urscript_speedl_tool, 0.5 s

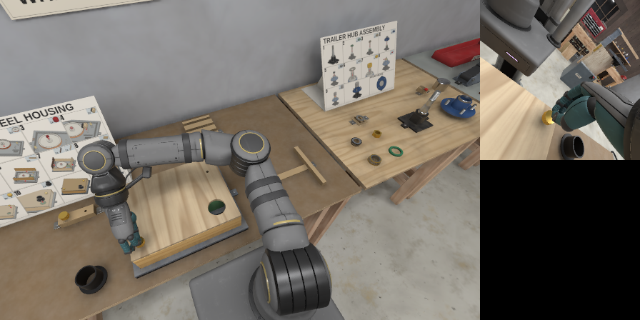R -249 557 208, 0 100 0, 25 0 -97, 0, tips 13 36 100, 17 45 102, 3 51 104. Base. Camera 1484, 0 78 63, 100 0 0

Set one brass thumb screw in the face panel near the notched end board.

speedl(in_tool([-0.001, -0.001, 0.002, 0.00, 0.00, 0.00]), a=5)
rq_move(214)
set_thumb([-0.002, -0.025, 0.009])
set_index([0.001, 0.018, 0.006])
set_middle([-0.001, 0.005, 0.003])
set_base([0.000, 0.000, 0.000])
